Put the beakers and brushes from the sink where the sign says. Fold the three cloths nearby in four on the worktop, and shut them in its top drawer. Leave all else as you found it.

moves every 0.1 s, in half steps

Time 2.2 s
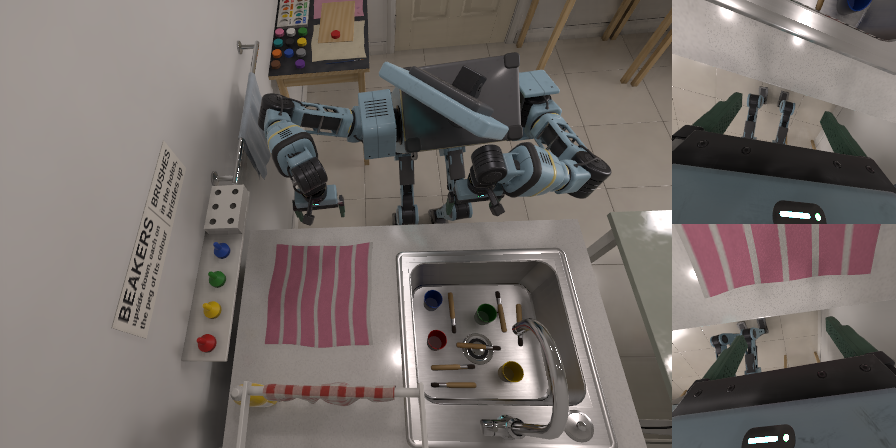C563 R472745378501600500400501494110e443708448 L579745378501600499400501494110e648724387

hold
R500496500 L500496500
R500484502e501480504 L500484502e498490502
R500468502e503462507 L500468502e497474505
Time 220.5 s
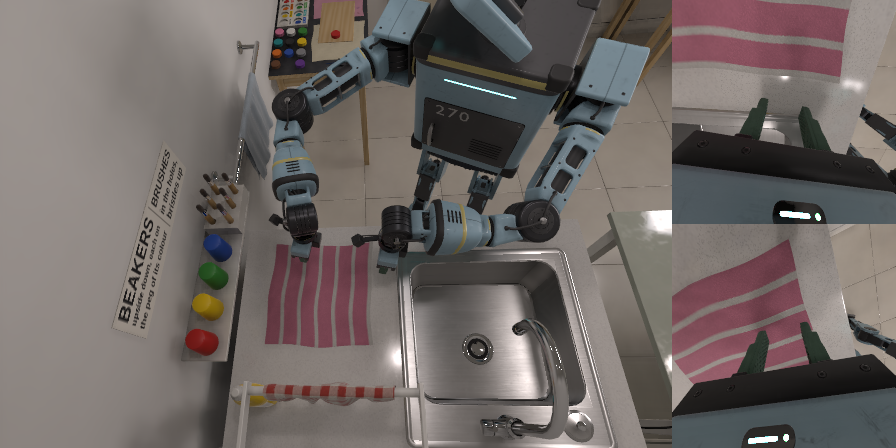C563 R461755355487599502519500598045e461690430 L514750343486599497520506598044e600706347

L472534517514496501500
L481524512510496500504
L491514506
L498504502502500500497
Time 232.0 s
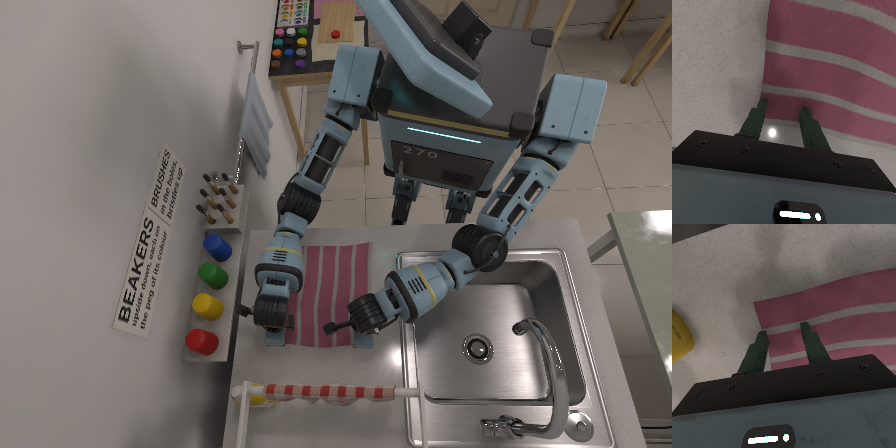C563 R443765301486599500501500600045e460720377 L496763298486599501501500600045e571713335

R500510502 L500510500
R500506498 L500508502
R500504498 L500506502498500500500
R500502500500500502500
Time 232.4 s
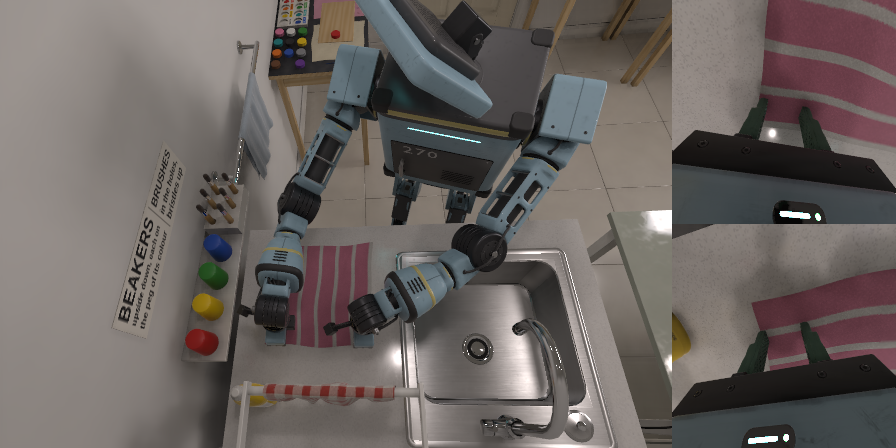C563 R443767301486599500501500600045e460721377 L495765299486599500501500600045e571714336

hold
hold
hold
R500502500 L500504500
R500504500 L500506500
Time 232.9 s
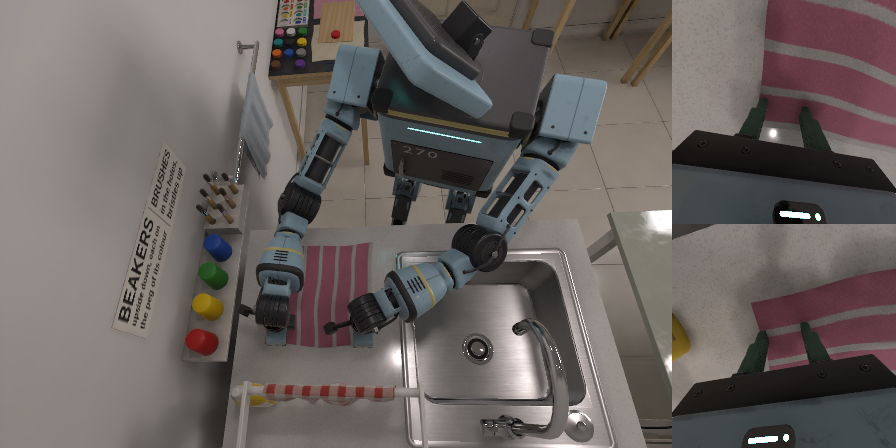C563 R443767302486599500501500600045e460721378 L495765299486599499501501600045e571714336

hold
hold
hold
R500504498
hold
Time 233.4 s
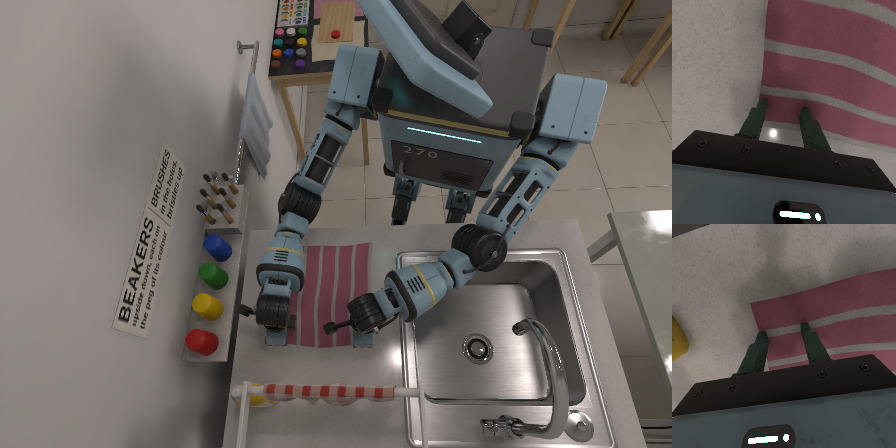C563 R443768302486599500501500600045e461722377 L495765299486599499501501600045e571714336

R498504500
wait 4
R500506500
hold
hold
R500506502500500500495 L502506502502500500496
L501506504502500500493
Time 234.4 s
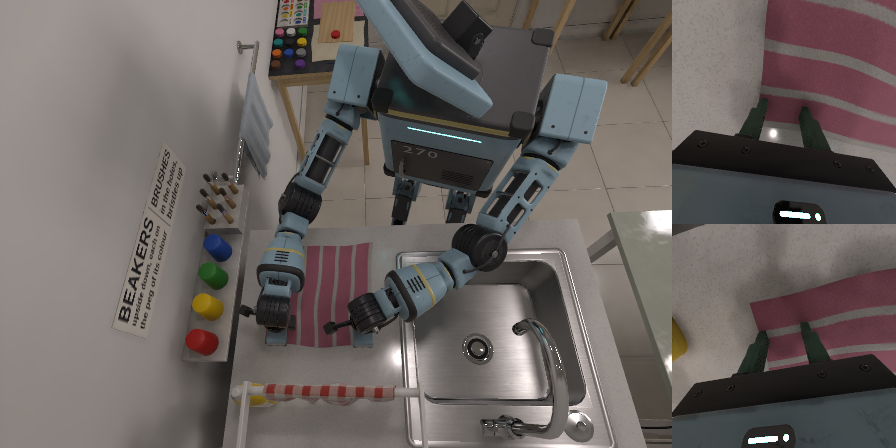C563 R443768302486599500501500600044e461722378 L495765299486599499501501600041e571714336

R499506504500500500493 L501506504502500498495
R499506504500500500493 L501506504502500498493
R499506506 L501506504
R499506506500500500494 L501506504500500500496
